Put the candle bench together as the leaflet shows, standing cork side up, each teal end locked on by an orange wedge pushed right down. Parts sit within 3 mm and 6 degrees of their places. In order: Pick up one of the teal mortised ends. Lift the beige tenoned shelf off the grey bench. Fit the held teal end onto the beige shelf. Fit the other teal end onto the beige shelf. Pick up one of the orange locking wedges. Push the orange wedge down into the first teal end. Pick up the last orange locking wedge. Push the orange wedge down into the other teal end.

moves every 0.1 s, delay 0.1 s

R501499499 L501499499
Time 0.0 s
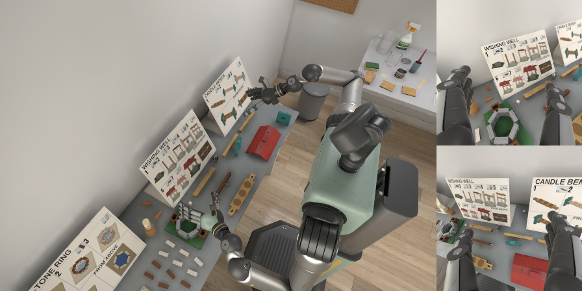C553 R543728489423562512524512596126t500425645i523574647m500574647r477574647e664706502 L482751373446524581584521549126t500576645i523426647m500426647r477426647e574782294

R501497499 L501498499
R501492499e500493500 L500493499e500493500
R500486498e500485500 L500486499e501486501
R500480498e500479500 L501480498e501480501
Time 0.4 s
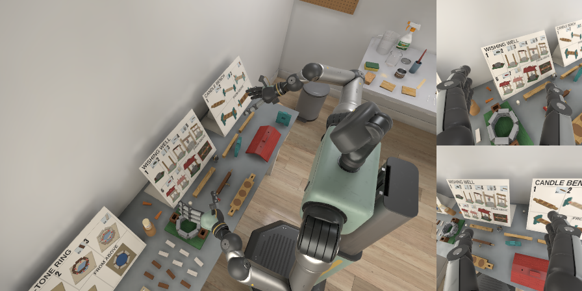C553 R543726489423562512524512596126t500425645i523574647m500574647r477574647e663705502 L482749373446524581584522549126t500576645i523426647m500426647r477426647e574781294

R501476498e499477501 L501477498e498479499
R501471499e498475501 L501472499e494478497
R501475499e499478501 L501475499e496479498
R501479499e500479500 L500478499e499480500
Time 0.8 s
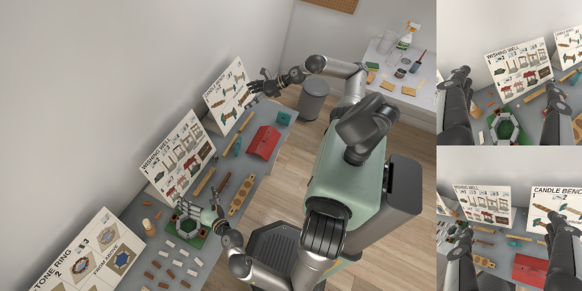C553 R543715489423562512524512596126t500425645i523574647m500574647r477574647e663696502 L482739373446524581584521549126t500576645i523426647m500426647r477426647e573771293

R501479499e500479500 L500479499e500480501
R501478499e500479500 L501479499e500479501
R501478498e500479500 L501479498e501479500
R500479498e500479500 L501479498e501479500
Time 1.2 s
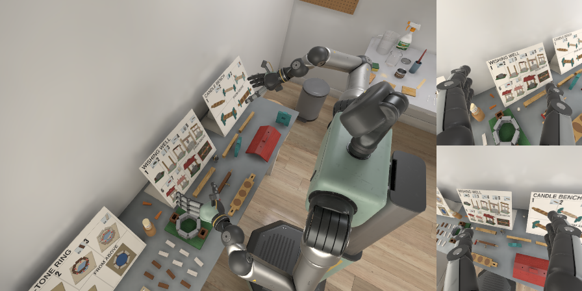C553 R543706489423562512524512596126t500425645i523574647m500574647r477574647e663686502 L482730373446524581584521549126t500576645i523426647m500426647r477426647e572762293

R500478499e499478500 L500478499e500479500
R501476499e499477500 L500477499e499478500
R501477499e500478500 L501477499e499479500
R501478498e500479500 L501478498e500480500
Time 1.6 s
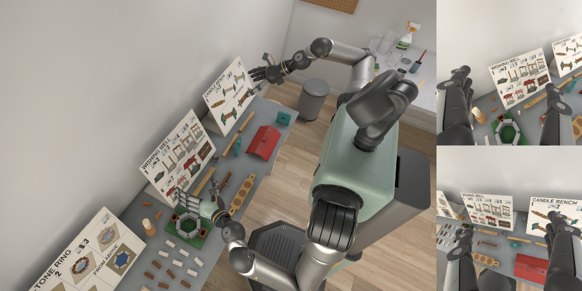C553 R543697489423562512524512596126t500425645i523574647m500574647r477574647e663677502 L482720373446524581584521549126t500576645i523426647m500426647r477426647e572753293

R501481498e500480500 L501481498e502480501
R501485498e502482499 L501485499e507480504
R501492499e502489499 L501492499e506488504
Le502496501
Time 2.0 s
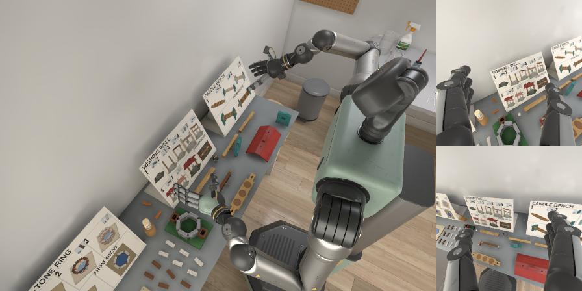C553 R543690489423562512524512596126t500425645i523574647m500574647r477574647e663669502 L482713373446524581584522549126t500576645i523426647m500426647r477426647e574744294

hold
hold
R500498498
hold
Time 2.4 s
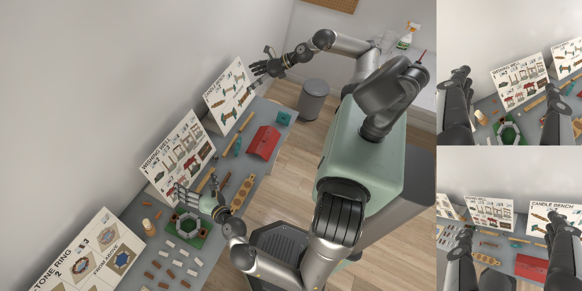C553 R543690489423562512524512596126t500425645i523574647m500574647r477574647e664668502 L482713373446524581584521549126t500576645i523426647m500426647r477426647e574743294

Ri500502499r500502499
Ri500510496r500510496
Ri500517491r500517491
Ri500515492r500515492
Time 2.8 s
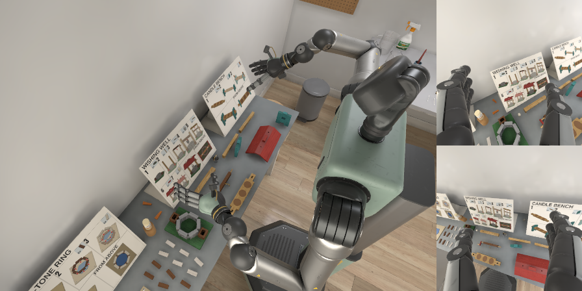C553 R543690489423562512524512596126t500425645i523579645m500574647r477579645e664668502 L482713373446524581584522549126t500576645i523426647m500426647r477426647e574743294

Ri500516490r500516490
Ri500515489r500515489
hold
hold
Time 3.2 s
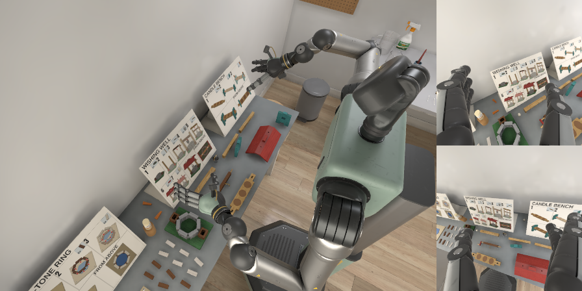C553 R543690489423562512524512596126t500424645i523599632m500574647r477599632e664668502 L482713373446524581584521549126t500576645i523426647m500426647r477426647e574743294

Ri500504497r500504497
Li500498499r500498499
Ri500502498r500502498 Li500491496r500491496
Li500483491r500483491
Li500481489r500481489
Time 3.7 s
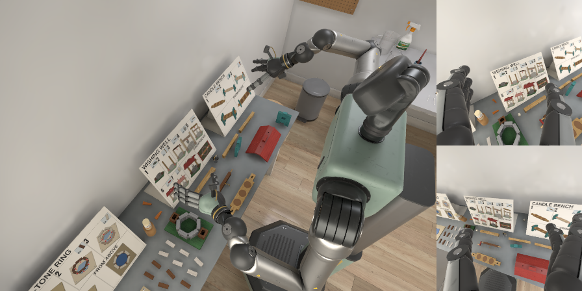C553 R543690489423562512524512596126t500424645i523602629m500574647r477602629e664668502 L482713373446524581584521549126t500576645i523423645m500426647r477423645e574743294

Li500481487r500481487
Li500486490r500486490
Li500492494r500492494
hold
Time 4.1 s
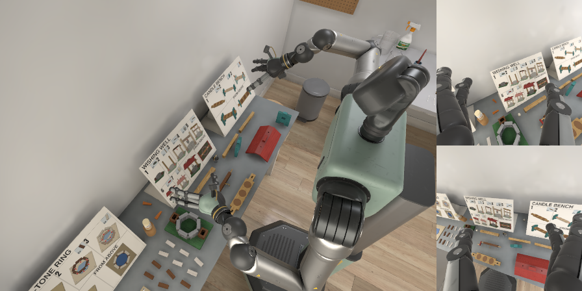C553 R543690489423562512524512596126t500424645i523602629m500574647r477602629e664668502 L482713373446524581584521549126t500576645i523401632m500426647r477401632e574743294

Li500499499r500499499
B500498499
B500492495
B500484488
L502499502 B500476482
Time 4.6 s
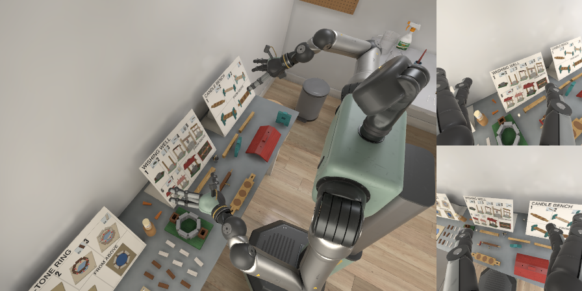C553 R543690490423563512525512596126t500424645i523602629m500574647r477602629e665668503 L483713375447524581585521549126t500576645i523397629m500426647r477397629e574743295

B500467477
B500460472
B500453467
B500448462
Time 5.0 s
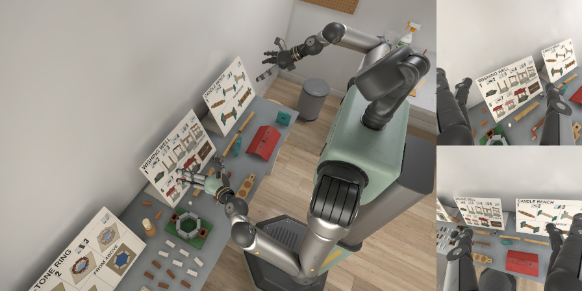C553 R558690507424563517531512594126t500424645i523602629m500574647r477602629e680668511 L489713396453524585588521543126t500576645i523397629m500426647r477397629e576743310

B499443459
B499440457
B499436455
B499436454
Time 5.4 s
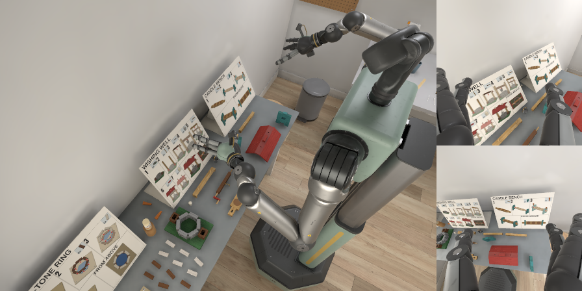C553 R587690535427563526543512590126t500424645i523602629m500574647r477602629e709668524 L505713433463524590592521532126t500576645i523397629m500426647r477397629e581743337

B498433452
B498435453
B499437455
B499440456
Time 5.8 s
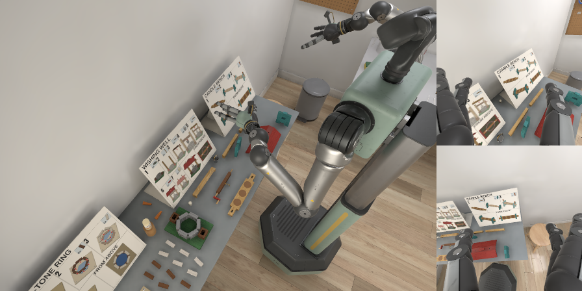C553 R625690563431562536555512583126t500424645i523602629m500574647r477602629e744668535 L530713473476524594596522519126t500576645i523397629m500426647r477397629e591743368

B499443459
B499448463
B500454467
B500461472
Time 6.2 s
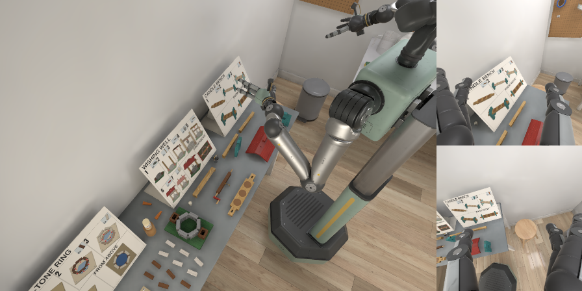C553 R662690582436562545565512575126t500424645i523602629m500574647r477602629e776668540 L556713505488524596597522507126t500576645i523397629m500426647r477397629e603743393

B500468477
B500475482
B500483488
B500492494
